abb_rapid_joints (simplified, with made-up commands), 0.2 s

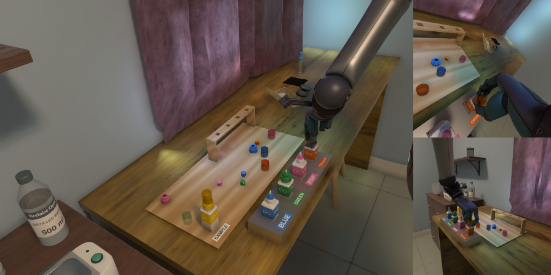R joints 55 65 48 129 56 -71 -33, 404 -135 100, 1 1 -100, 44 -90 0, 20, tips 14 28 124, 24 62 125, 6 64 125, -10 41 57, -21 40 52. Torso joints 762. Base. Camera 157 647 635, 54 -65 -54, -81 -59 -9
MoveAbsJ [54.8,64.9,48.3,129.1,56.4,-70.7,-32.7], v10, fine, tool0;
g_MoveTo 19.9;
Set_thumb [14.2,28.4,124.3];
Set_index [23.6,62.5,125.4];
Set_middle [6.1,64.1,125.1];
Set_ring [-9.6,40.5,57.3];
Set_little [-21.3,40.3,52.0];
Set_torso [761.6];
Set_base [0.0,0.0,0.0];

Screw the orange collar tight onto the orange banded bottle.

MoveAbsJ [49.4,70.4,53.6,117.9,80.1,-84.8,-15.5], v300, fine, tool0;
g_MoveTo 5.0;
Set_thumb [17.2,45.3,119.4];
Set_index [22.1,53.4,122.4];
Set_middle [5.8,56.2,122.1];
Set_ring [-9.6,40.8,56.7];
Set_little [-21.0,40.5,51.8];
Set_base [0.1,0.0,0.0];
